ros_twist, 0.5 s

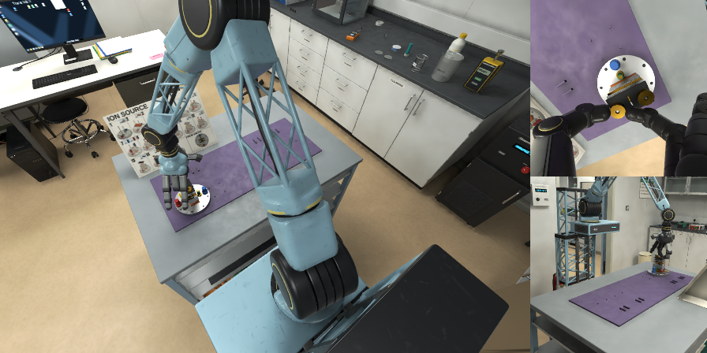R 658 88 125, 0 0 -100, -82 57 0, 21, tips 0 -24 158, 30 124 158, 0 20 159, -30 123 158. Base. Camera 0 160 913, 49 -36 -80, -59 -81 0

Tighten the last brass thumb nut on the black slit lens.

twist: {linear: {x: 0.003, y: 0.000, z: 0.000}, angular: {x: 0.01, y: 0.00, z: -1.62}}
gripper: {position: 0.004}
thumb: {thumb_x: 0.000, thumb_y: 0.007, thumb_z: -0.002}
index: {index_x: 0.000, index_y: -0.019, index_z: 0.015}
middle: {middle_x: 0.000, middle_y: -0.014, middle_z: -0.005}
ring: {ring_x: 0.000, ring_y: -0.015, ring_z: 0.011}
cmd_vel: {linear: {x: 0.000, y: 0.000}, angular: {z: 0.000}}
